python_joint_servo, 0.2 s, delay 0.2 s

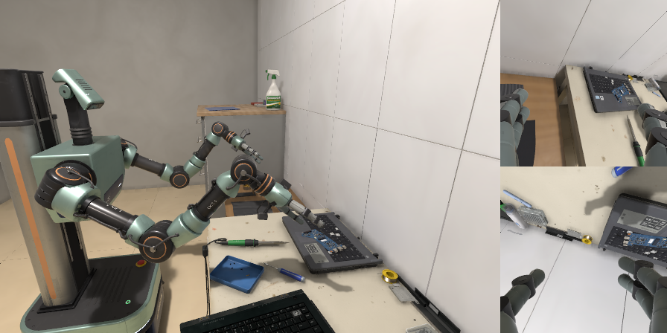R joints 57 17 79 7 -86 -110, 759 -398 210, 75 -17 -63, -7 94 -34, 88, tips 0 -56 146, 12 49 147, -12 50 147. L joints 54 6 89 35 -89 100, 728 163 241, 71 -48 -51, -27 -86 43, 126, tips 0 75 145, 12 -74 147, -12 -74 147. Torso joints 243. Camera 486 -1007 575, 16 94 -30, 98 -17 -1
right.servo_j([0.996, 0.296, 1.387, 0.118, -1.505, -1.928])
right.gripper.move(0.088)
right.move_thumb(0.000, -0.056, 0.146)
right.move_index(0.012, 0.049, 0.147)
right.move_middle(-0.012, 0.050, 0.147)
left.servo_j([0.939, 0.109, 1.557, 0.613, -1.547, 1.752])
left.gripper.move(0.126)
left.move_thumb(0.000, 0.075, 0.145)
left.move_index(0.012, -0.074, 0.147)
left.move_middle(-0.012, -0.074, 0.147)
torso.move(0.243)

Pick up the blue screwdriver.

right.servo_j([1.060, 0.281, 1.268, 0.105, -1.560, -1.355])
right.gripper.move(0.058)
right.move_thumb(0.000, -0.043, 0.143)
right.move_index(0.012, 0.029, 0.131)
right.move_middle(-0.012, 0.029, 0.130)
